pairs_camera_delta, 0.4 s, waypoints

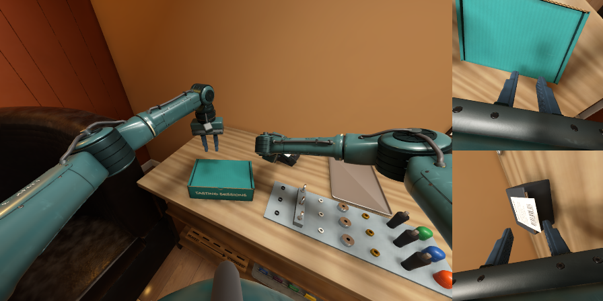R 239 -7 665, 54 5 84, -35 92 18, 50. L -58 -10 599, 8 80 59, -100 4 9, 30. Base. Camera 512, 0 -81 -59

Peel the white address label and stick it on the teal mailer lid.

R: position x=+21 y=+10 z=+37 rotation rx=+2.3 ry=+1.4 rz=-1.8 | L: position x=+0 y=+0 z=+0 | base forward=+0 left=+0 turn_left=+0.0
